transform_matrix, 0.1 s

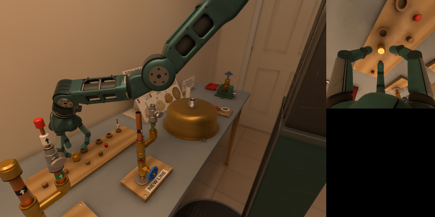R 519 308 66, 0 0 -100, -100 -3 0, 48, tips 0 -32 152, 28 16 153, -28 16 152. Base. Camera -23 510 467, 51 -74 -44, -82 -57 1
matrix: 0.033 -0.999 0.002 0.519 -0.999 -0.033 -0.002 0.308 0.002 -0.002 -1.000 0.066; gripper: 0.048; thumb: 0.000 -0.032 0.152; index: 0.028 0.016 0.153; middle: -0.028 0.016 0.152
base: 0.000 0.000 0.000

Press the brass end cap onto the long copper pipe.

matrix: 0.033 -0.999 0.001 0.518 -0.999 -0.033 -0.002 0.308 0.002 -0.001 -1.000 0.046; gripper: 0.038; thumb: 0.000 -0.027 0.152; index: 0.023 0.013 0.153; middle: -0.024 0.014 0.152
